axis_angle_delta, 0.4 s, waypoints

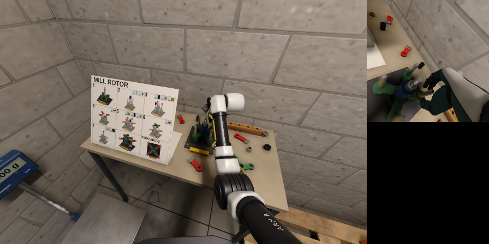R 645 -186 107, -1 -1 -100, 99 15 -1, 26, tips 15 25 125, 24 66 126, 6 67 125, -10 41 58, -22 41 53. Base. Camera 91 -6 622, 74 -3 -67, -4 -100 0

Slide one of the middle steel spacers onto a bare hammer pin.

position: -0.6 -2.6 3.4; rotation: -0.52 -0.84 0.15 0.1; gripper: 4.8; thumb: 0.0 -1.0 0.0; index: 0.0 1.3 0.0; middle: 0.0 1.2 0.0; ring: 0.0 0.0 0.4; little: 0.0 -0.2 0.6
base: 0.0 0.0 0.1
